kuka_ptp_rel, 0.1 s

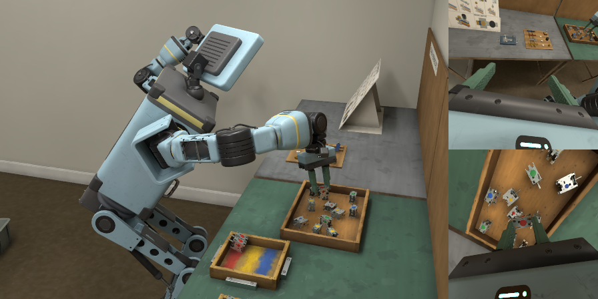R joints 153 49 -111 99 -86 87 113, 571 -313 90, 17 -15 -97, -91 -40 -10, 35. L joints 123 132 -47 111 -36 83 -34, 253 513 302, 72 -41 -56, -51 -86 -1, 110. Torso joints 280. Base. Camera 307 -1694 791, -3 92 -38, 100 3 -1

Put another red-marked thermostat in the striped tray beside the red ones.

R: PTP_REL {A1 -0.91, A2 5.74, A3 2.68, A4 3.70, A5 -0.91, A6 -0.48, A7 -9.33}
R: GRIP(25.1)
L: PTP_REL {A1 0.02, A2 -0.01, A3 -0.08, A4 0.05, A5 -0.04, A6 -0.05, A7 0.00}
